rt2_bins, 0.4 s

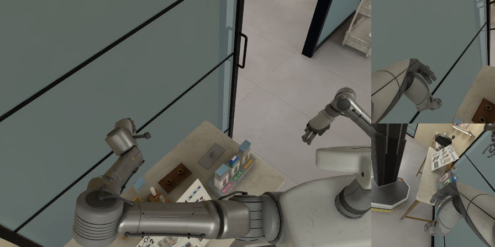R 525 -209 211, 2 -3 -100, -36 93 -3, 57, tips 13 14 134, 26 87 136, 7 87 135, -11 43 71. L 509 580 428, 11 -6 -99, -97 -22 -10, 50, tips 13 -18 134, 25 -84 136, 7 -83 136, -11 -43 71. Base. Camera -165 361 1438, 57 1 -82, -10 -99 -8

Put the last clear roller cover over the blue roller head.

0 128 128 128 128 128 128 116 128 128 128 128 128 128 128 128 128 128 128 128 108 167 71 132 131 161 134 128 128 128 128 128 128 128 128 128 128 128 128 128 128 128
